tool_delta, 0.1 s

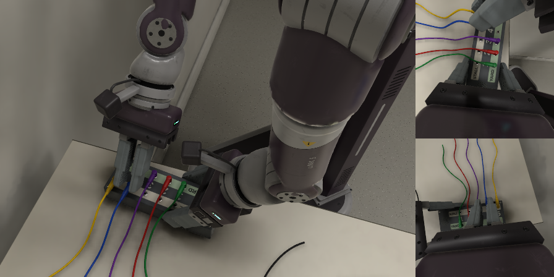R -89 587 346, -22 81 -54, -93 0 38, 14. L -8 627 336, -59 78 23, 37 1 93, 65. Camera 1460, 4 81 58, 100 -5 0

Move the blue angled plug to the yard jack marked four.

R498504510500499500500 L493501510500497500490
